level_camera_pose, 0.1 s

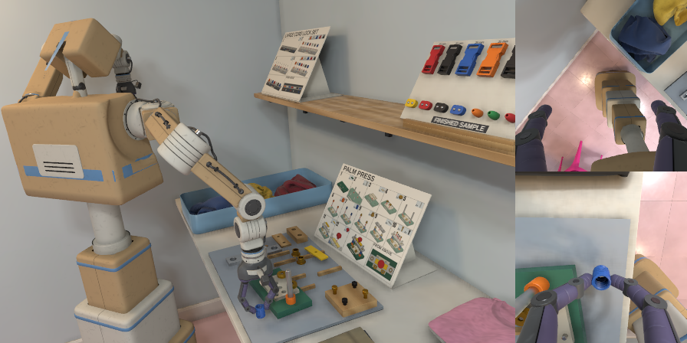R -63 670 915, 0 100 0, -95 0 -30, 20, tips 0 -18 146, 0 18 146. L -549 245 1655, 0 100 0, 90 0 -43, 126, tips 0 75 146, 0 -74 147. Base. Camera 1497, -3 30 95, 99 10 0
R484668479500600500405500470020t500500500i500500500 L363561664500600500590500457126t500500500i500500500 B500500500

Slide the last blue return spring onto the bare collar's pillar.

R488656481500600500405500469005t500510497i500486495
